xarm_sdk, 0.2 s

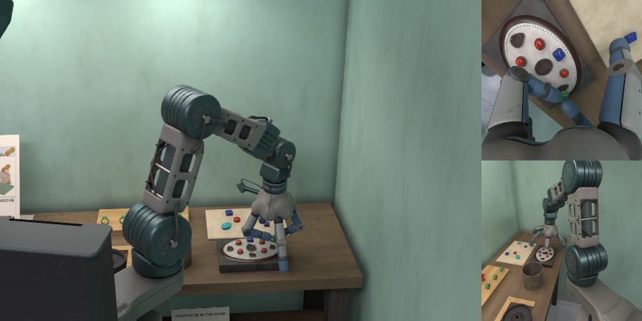R 467 -309 43, 4 1 -100, 34 -94 1, 7, tips 0 -13 127, 109 0 150, 0 13 127, -109 0 150. Base. Camera -1012 -436 951, 90 13 -42, 14 -99 1
arm.set_servo_cartesian([466.5, -308.7, 43.3, 179.7, -2.6, 20.1])
arm.set_gripper_position(36)
arm.move_thumb(0.0, -12.6, 127.3)
arm.move_index(108.8, 0.0, 149.7)
arm.move_middle(0.0, 13.1, 127.2)
arm.move_ring(-109.1, 0.0, 149.7)
base.move(0.0, 0.0, 0.0)

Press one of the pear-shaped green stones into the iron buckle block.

arm.set_servo_cartesian([466.5, -308.6, 35.2, 180.2, -2.4, 20.1])
arm.set_gripper_position(0)
arm.move_thumb(0.0, -8.6, 124.3)
arm.move_index(109.8, 0.0, 149.7)
arm.move_middle(0.0, 8.1, 123.2)
arm.move_ring(-109.1, 0.0, 148.7)
base.move(0.1, 0.0, 0.0)
